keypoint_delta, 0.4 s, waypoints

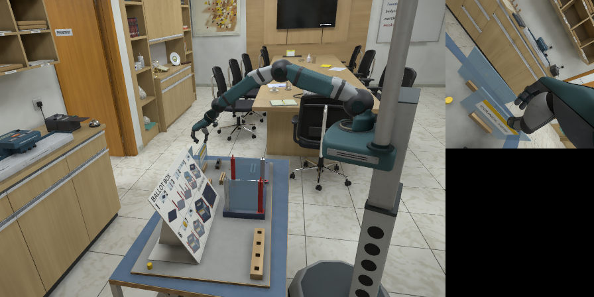R -145 611 1471, 4 98 19, -99 0 17, 28, tips 15 26 124, 21 68 125, 4 69 125. Base. Camera 807, -2 41 91, 100 4 0

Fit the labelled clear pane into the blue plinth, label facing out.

R501546506496500503505500502t500500500i500499500m500499500 B500500500
